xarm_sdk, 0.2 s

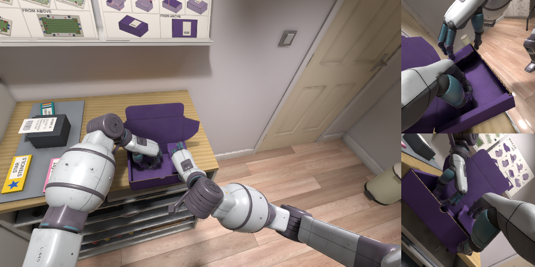R 688 1 956, 39 -32 -86, 91 1 41, 86, tips 21 5 153, 30 111 155, 6 110 154. L 777 113 901, 0 -1 -100, 24 97 -1, 0, tips 22 -52 151, 29 -70 153, 6 -72 153. Base. Camera 330 243 1630, 52 -42 -74, -50 -86 14
right.set_servo_cartesian([688.3, 1.2, 955.9, 154.3, 17.4, 82.4])
right.set_gripper_position(613)
right.move_thumb(21.0, 4.6, 153.3)
right.move_index(30.1, 111.3, 154.6)
right.move_middle(5.8, 110.3, 154.3)
left.set_servo_cartesian([777.5, 112.9, 901.4, -179.4, 0.3, 166.2])
left.set_gripper_position(0)
left.move_thumb(21.9, -52.1, 150.8)
left.move_index(29.4, -69.5, 152.8)
left.move_middle(6.0, -72.5, 153.5)
base.move(0.0, 0.0, 0.0)

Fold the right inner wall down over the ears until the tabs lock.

right.set_servo_cartesian([693.4, 4.7, 943.8, 162.2, 15.1, 88.1])
right.set_gripper_position(557)
right.move_thumb(21.9, 9.2, 153.5)
right.move_index(30.2, 106.7, 154.6)
right.move_middle(5.8, 108.4, 154.3)
left.set_servo_cartesian([778.3, 117.0, 883.2, -180.0, 0.1, 166.2])
left.set_gripper_position(72)
left.move_thumb(21.0, -43.7, 153.2)
left.move_index(29.6, -73.5, 154.5)
left.move_middle(5.9, -73.6, 154.1)
